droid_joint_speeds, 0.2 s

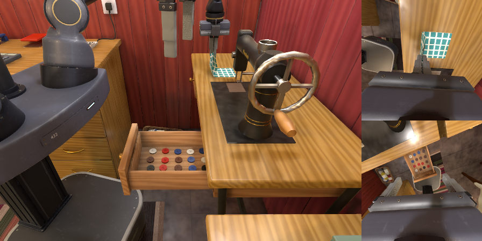R joints -46 40 -12 78 -9 75 40, 443 48 1018, 0 0 -100, 0 -100 0, 110. L joints 40 33 6 81 -24 54 -97, 452 515 852, 4 2 -100, 96 28 4, 2. Torso joints 470. Camera 559 -362 1130, -22 78 -58, 96 27 0

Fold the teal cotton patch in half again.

[0.00, 0.01, 0.00, -0.01, 0.00, 0.00, 0.00, 0.00, -0.15, 0.41, -0.04, -0.74, 0.01, 0.81, -0.03, 1.00, 0.000]
